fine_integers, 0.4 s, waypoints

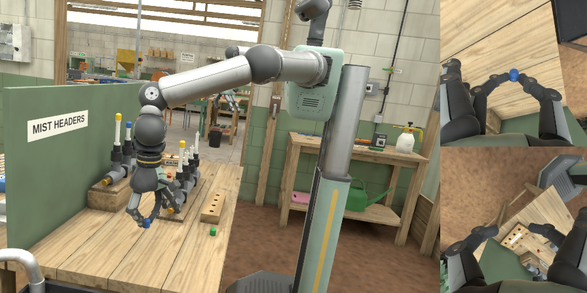R 436 -399 283, 0 0 -100, -78 62 0, 47, tips 0 -33 129, 23 103 129, 0 31 130, -23 103 129. L 478 660 101, -1 -3 -100, 48 87 -4, 12, tips 0 16 144, 23 -91 138, 0 -14 146, -23 -88 140. Base. Camera 238 1387 483, 10 -97 -22, -98 -13 12
43563,-39927,28349,-13627,28255,-21,4699,0,-3346,12886,2303,10277,12896,0,3123,13048,-2303,10271,12886,47847,66042,10071,-7837,-30371,573,1193,0,1584,14394,2303,-9096,13822,0,-1379,14581,-2303,-8783,13977,0,0,0

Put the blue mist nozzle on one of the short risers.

43551,-39936,28354,-13621,28246,-2,4692,0,-3336,12895,2303,10284,12888,0,3133,13038,-2303,10279,12878,47754,60154,18265,-9074,-29918,596,0,0,-762,13228,2303,-7967,14471,0,2036,12581,-2303,-7734,14484,-3,-7,-3
